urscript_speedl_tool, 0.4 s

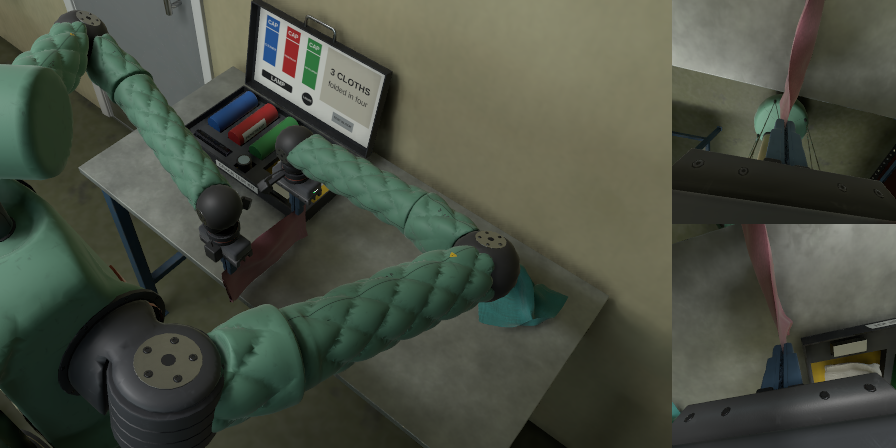R -52 1167 946, 0 100 0, -77 0 64, 2. L -195 1167 775, 0 100 0, 77 0 -64, 2. Base. Camera 1317, 3 79 61, 100 -3 0

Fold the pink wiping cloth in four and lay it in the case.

speedl(in_tool([-0.003, 0.060, 0.046, 0.15, -0.01, 0.00]), a=5) # right
rq_move(244) # right
speedl(in_tool([0.001, -0.060, 0.046, -0.16, 0.02, 0.01]), a=5) # left
rq_move(247) # left
set_base([0.000, 0.000, 0.002])
